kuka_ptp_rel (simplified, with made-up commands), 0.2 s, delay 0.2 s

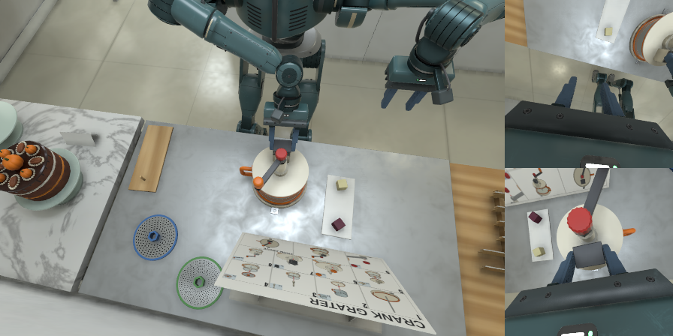R joints 119 -2 -116 92 -91 63 90, 486 76 977, 48 2 -88, 8 -100 1, 50. L joints 129 63 -104 102 -68 107 41, 405 330 1110, -1 0 -100, 2 -100 -1, 44. Torso joints 354. Base. Camera 839 103 1648, -37 -14 -92, -19 98 -7

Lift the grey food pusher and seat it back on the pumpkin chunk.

R: PTP_REL {A1 0.57, A2 0.11, A3 0.61, A4 -0.28, A5 0.78, A6 0.81, A7 -0.24}
R: GRIP(39.0)
